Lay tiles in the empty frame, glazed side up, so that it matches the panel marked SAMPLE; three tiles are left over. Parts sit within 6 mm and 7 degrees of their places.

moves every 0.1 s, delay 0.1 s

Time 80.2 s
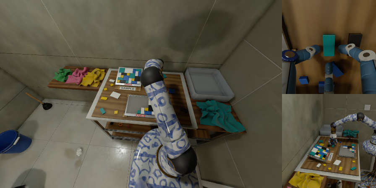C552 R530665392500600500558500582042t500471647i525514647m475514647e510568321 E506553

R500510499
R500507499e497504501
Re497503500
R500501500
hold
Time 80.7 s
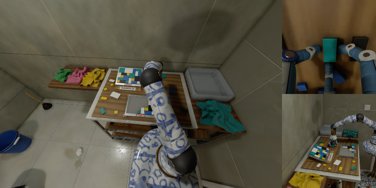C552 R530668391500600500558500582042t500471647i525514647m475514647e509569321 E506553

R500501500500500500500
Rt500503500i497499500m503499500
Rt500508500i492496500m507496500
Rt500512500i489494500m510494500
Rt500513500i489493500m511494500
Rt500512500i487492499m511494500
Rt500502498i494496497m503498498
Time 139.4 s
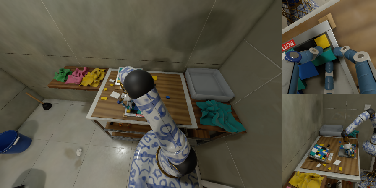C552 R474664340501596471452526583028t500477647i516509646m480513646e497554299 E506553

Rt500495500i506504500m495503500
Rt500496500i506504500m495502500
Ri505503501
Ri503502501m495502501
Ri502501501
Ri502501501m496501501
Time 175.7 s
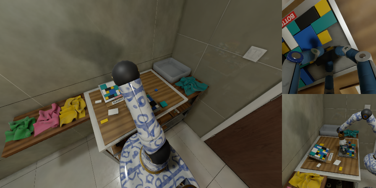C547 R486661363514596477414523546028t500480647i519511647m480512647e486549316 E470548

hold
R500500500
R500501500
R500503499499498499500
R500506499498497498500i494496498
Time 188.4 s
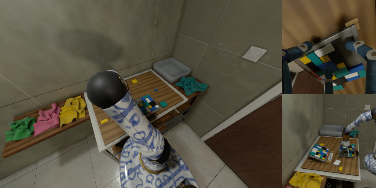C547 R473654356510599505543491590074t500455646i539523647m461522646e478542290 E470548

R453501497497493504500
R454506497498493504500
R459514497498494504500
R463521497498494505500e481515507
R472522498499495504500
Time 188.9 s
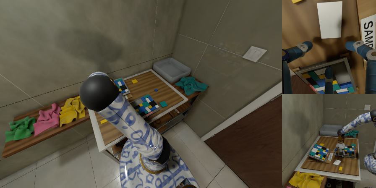C547 R449657354504600501532498595074t500455646i539523647m461522646e469548292 E470548

R482518499499497503500
R491510500
hold
hold
R501500500
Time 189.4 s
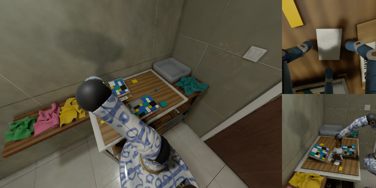C547 R442664353501600500528500596074t500455646i539523647m461522646e466551294 E470548

R501501500
R500505500
R500509500
R500511500
R500512499
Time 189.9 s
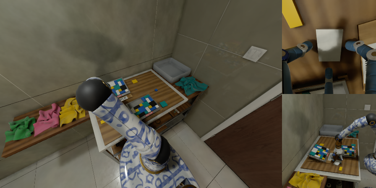C547 R442666353500600500528500596074t500455646i539523647m461522646e465552295 E470548

R500510499
R500507500
hold
hold
Rt500503500i497498500m502499500
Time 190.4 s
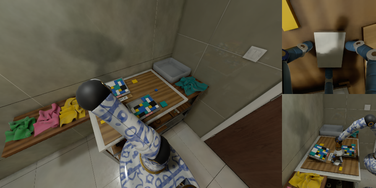C547 R442670353500600500528500596074t500455646i539523647m461522646e463554296 E470548

Rt500508500i493496500m507496500
Rt500512500i490494500m510494500
Rt500512500i489494500m510494500
Rt500512500i493496500m500501500
Rt500502499i495497498m504498499
Rt500504498i490494497m509495497
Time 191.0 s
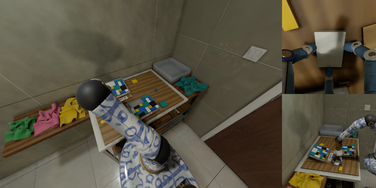C547 R442670353500600500528500596062t500465647i535521648m466520647e464553296 E470548

Rm511493497
R501499500t500505498m509494497
R501491500m508495498
R502480501500499500500m507497499
R511471506500497500500
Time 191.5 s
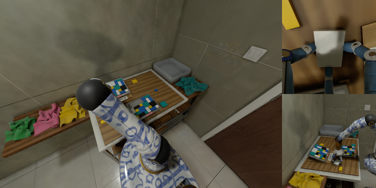C547 R443666353500600500528500596060t500463646i534520647m468518646e466551295 E470548

R522470511499494499500
R534480517499493498500
R543492521499493497500
R546498523498493498500
R546499523498493498500
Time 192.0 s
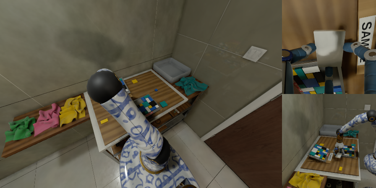C547 R462657363503600498515501599060t500463646i534520647m468519646e475547300 E470548

R546500523499492498500e510502518
R546501522499493498500e509503518
R546503522499493498500
R543505521499493498500
R534506517499495499500t500506499i492494498m507496498
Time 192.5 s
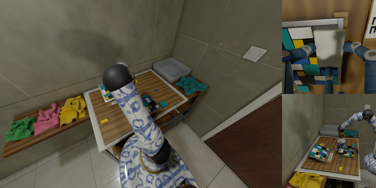C547 R486659375506600496501503600060t500463646i534520647m468519646e481549311 E470548

R526505512499496499500
R514502506
R504500502
hold
hold
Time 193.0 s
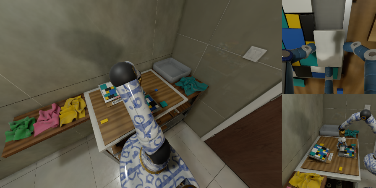C547 R493660379506600496498504600060t500463646i534520647m468518646e483550316 E470548

R501503499
R501506498500501499500
R501507498
R500507499
R500505500
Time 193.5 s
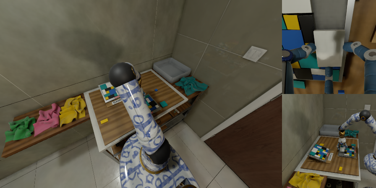C547 R494664378507600496499504600060t500463646i534519647m468518646e482551317 E470548

R500504500
R501502501i492494498m506495498
R502501501
R502500501
hold
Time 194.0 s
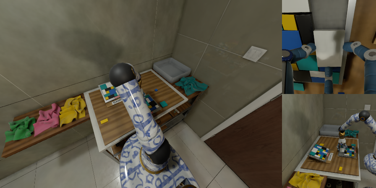C547 R494665378507600496499504600060t500463647i534519647m468518646e482552318 E470548

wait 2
Rt500504499i496497499m503498499
Rt500501500i499500500m501500500
Rt500499500i501500500m499500500
Rt500498500i502501500m499501500
Rt500497500i502501500m498501500
Rt500496500i502501500m497502500
Ri501501500m497502500
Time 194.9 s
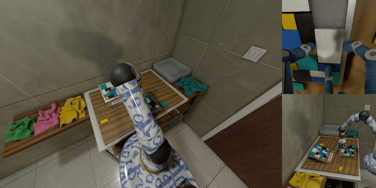C547 R494665379507600496499504600064t500460647i536521647m466519646e482552318 E470548

hold
R500496500
R500488500m499501500
R500487499
R500493499
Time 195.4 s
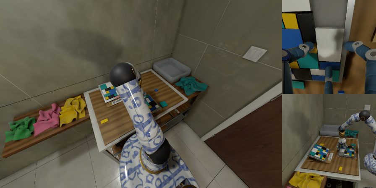C547 R494662378507600496499504600069t500458647i537521647m464520646e483550316 E470548

hold
hold
hold
R491497501505500501500
R482495502511500503500
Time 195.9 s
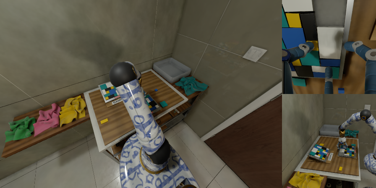C547 R493660379507600499499501600069t500458647i537521647m463521646e483549314 E470548

R478497501513500504500
R477499501513499504500
R479502501512499503500
R482504501509500503500
R490507501505500502500
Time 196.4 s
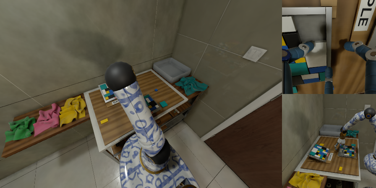C547 R481661380500598521499479598069t500458647i537521647m463521646e483545307 E470548

R497509500
R500509499
R500507500
R502504502
R503501502
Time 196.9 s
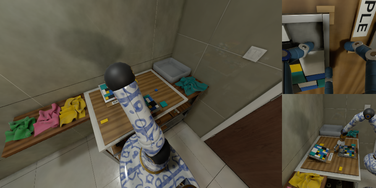C547 R481665380500598522499478598069t500458647i537521647m463521646e483546309 E470548

R504499502
R504499502
hold
R501499500
R500494499
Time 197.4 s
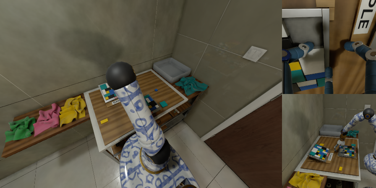C547 R482664381500598522499478598069t500457647i537521647m463521646e483546309 E470548

R499489499
R499488499e498497491
R499489500
R499493500
hold
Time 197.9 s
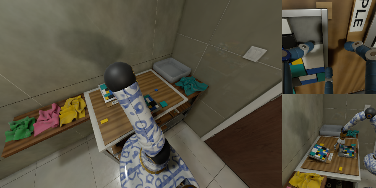C547 R482659381500597522499478597069t500457647i537521647m463521646e483545306 E470548

hold
hold
R515496499499498499500t500498500i501501500m498501501
R531493498497495499500
R542493497496493499500
R548494497495491498500
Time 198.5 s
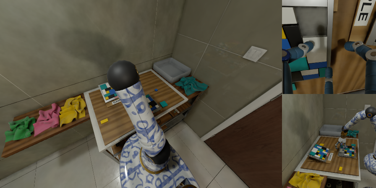C547 R490657380499598520494480598072t500456647i538522647m462522647e490542307 E470548

R550497496495491498500
R550499496495492498500
R552500496495492498500
R551500496495491499500
R550501496495491499500
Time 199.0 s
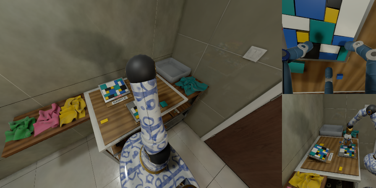C547 R518656378499599511476489597072t500456647i538522647m462522647e503541312 E470548

R550504496495492498500
R548509496495492499500
R545514496495492499500
R536516497496493499500e512512521
R525514498498495499500e508510516
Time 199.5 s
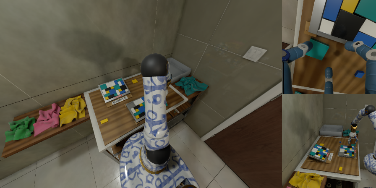C547 R544661376499600501461498592072t500456647i538522647m462522647e512547323 E470548

R513507499
R504502499
hold
hold
R499504500
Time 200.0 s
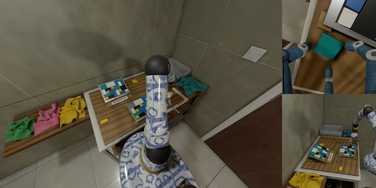C547 R549664375500600501458499591072t500456647i538522647m462522647e514548325 E470548

R499509500
R500512500
R500512499
R499510499
R500507500
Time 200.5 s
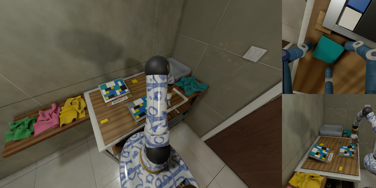C547 R549669375500600500458500591072t500456647i538522647m462522647e514550328 E470548

hold
R500502500
hold
Ri501500500
Rt500503500i498499500m503499499
Rt500508500i493496500m508496499
Rt500512500i490494500m511494500
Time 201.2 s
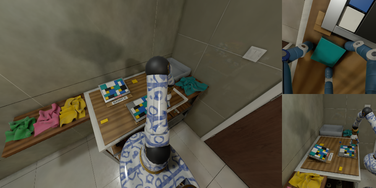C547 R549670376500600501458499591071t500457647i538522646m463521647e515551328 E470548

Rt500512500i490494500m510494500
Rt500506500i490494500m499501500
Rt500502499i496498499m503499499
Rt500505498i492495498m508496497
Rm510494497
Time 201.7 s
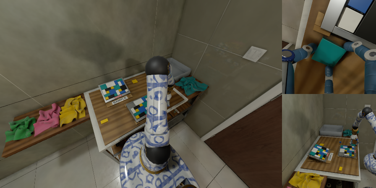C547 R549670376499600501458499591060t500465647i536521647m468519647e515551328 E470548

R501500499t500505498i490495498
R501491499t500505499m508495498
R498480500
R486471499500499499500m509496498
R471469498499498499500m509497498
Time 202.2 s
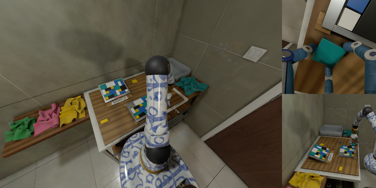C547 R547664375500600501458499591058t500465646i535520647m469517646e512547323 E470548

R459480497500498498500
R450493496500498498500
R447499496499497499500
R446500496499497499500i491497498
R446499496500498499500
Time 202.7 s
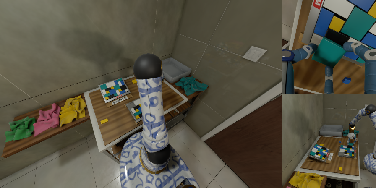C547 R523658373503600500454501589058t500465647i535520647m469518646e501542313 E470548

R446499496500498499500
R447500496500498499500e476502490
R446501496500497499500
R447503496500497499500
R449505496500498499500
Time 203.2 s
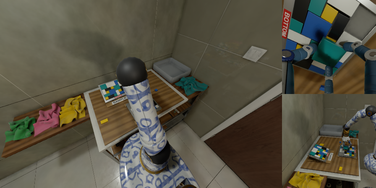C547 R493658370507600501450502587058t500465647i535520647m469518646e489543307 E470548

R458507496
R469506497500499500500
R484503499
Ri490498498m509497498
hold
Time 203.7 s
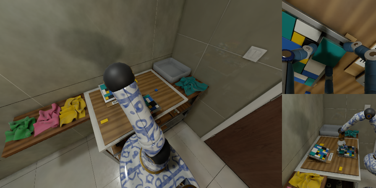C547 R477660369508600501449504586058t500465647i535520647m469518646e482546307 E470548

hold
R502503499
R503506498499500500500
R503507499499500499500
R502507499
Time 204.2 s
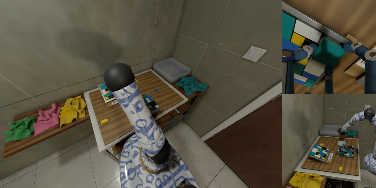C547 R477662368508600500449504586058t500466647i534521647m469518647e482546308 E470548

R501506499
R501505500
hold
hold
hold
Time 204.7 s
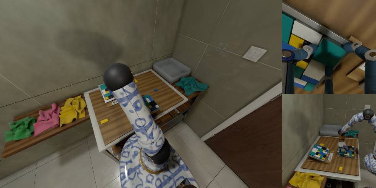C547 R478665368509600500449505586058t500466647i534521647m469518647e481547309 E470548

Rt500503500i493497499m508498499
Rt500501500i498499500m503499500
Rt500499500i501500500m499500500
Rt500499500i501501500m499501500
Rt500498500i501501500m498501500
Rt500497500i502502500m498502500
Rt500493500i504503500m495503500
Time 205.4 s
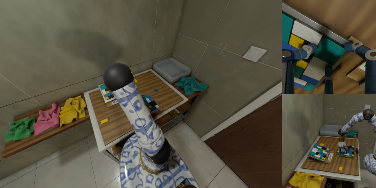C547 R478665368509600500449504586062t500464647i536522647m467519647e481547309 E470548

Ri503501500
Ri501499500
Rt500498500i499498500
R500499500
R500492500
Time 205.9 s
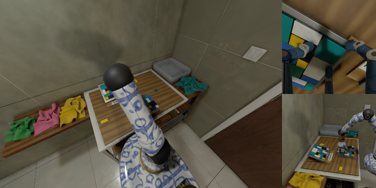C547 R478665368509600500449505586071t500457647i538522647m463521647e481547309 E470548

R500485500
R500489499
R500496500
hold
R500500500
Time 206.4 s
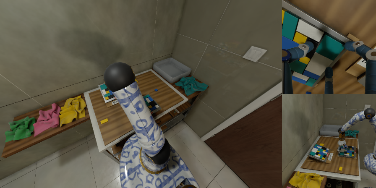C547 R478660368509600500449504586071t500457647i538522647m463522647e483545307 E470548

R500498500t500498500i501501500m498501500
R500485500500500501500
R500471499
R500460498500500502500
R499456494500500503500
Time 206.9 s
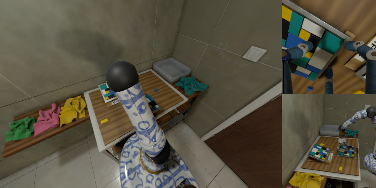C547 R478649368507600500448503586074t500455647i539523647m461522647e488541302 E470548

R496460482500500503500
R491467470499500502500
R488477462499500502500
R487484459500500502500
R489489463499500502500
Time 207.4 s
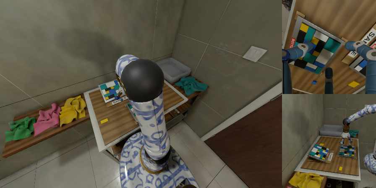C547 R473633352502600501448500586074t500455647i539523647m461522647e504532286 E470548

R491492471499501502500
R495496484
hold
hold
R500500500
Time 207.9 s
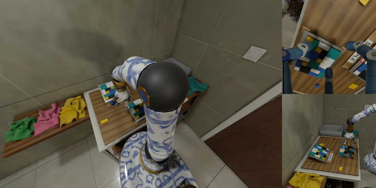C547 R471631344500600501449499586074t500455647i539523647m461522647e510531282 E470548

hold
hold
hold
hold
hold
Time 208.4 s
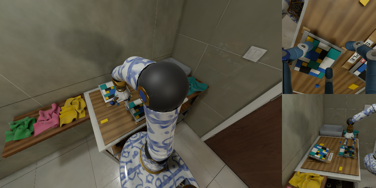C547 R471631344500600500449500586074t500455647i539523647m461522647e510531282 E470548

hold
hold
hold
hold
hold
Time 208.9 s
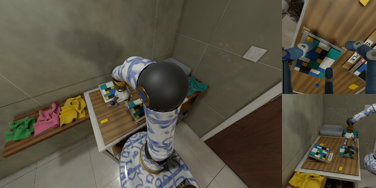C547 R471631344500600500449500586074t500455647i539523647m461522647e510531282 E470548

done
